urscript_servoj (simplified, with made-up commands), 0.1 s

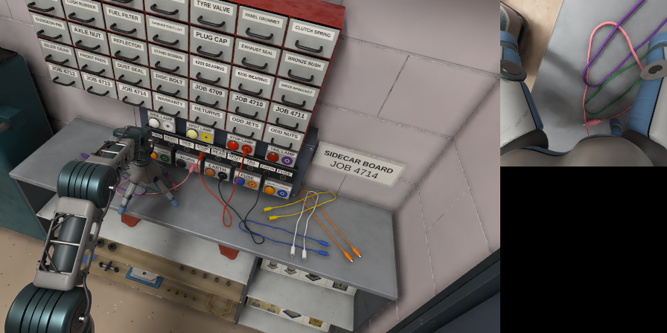R joints -47 34 52 64 3 60 23, 681 227 731, 7 -1 -100, 97 -22 7, 160, tips 0 -125 136, 124 0 137, 0 94 157, -127 0 135. Torso joints 439. Base. Camera 41 -232 1644, 71 12 -70, 30 -94 14
servoj([-0.8193, 0.5945, 0.9031, 1.1189, 0.0481, 1.0526, 0.4051])
rq_move(0)
set_thumb([0.000, -0.125, 0.136])
set_index([0.124, 0.000, 0.137])
set_middle([0.000, 0.094, 0.157])
set_ring([-0.127, 0.000, 0.135])
set_torso([0.439])
set_base([0.000, 0.000, 0.0000])

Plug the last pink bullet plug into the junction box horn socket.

servoj([-0.8135, 0.5982, 0.9121, 1.0240, 0.0529, 1.1392, 0.3885])
set_index([0.125, 0.000, 0.136])
set_middle([0.000, 0.093, 0.158])
set_ring([-0.127, 0.000, 0.134])
set_base([0.000, 0.000, 0.0001])
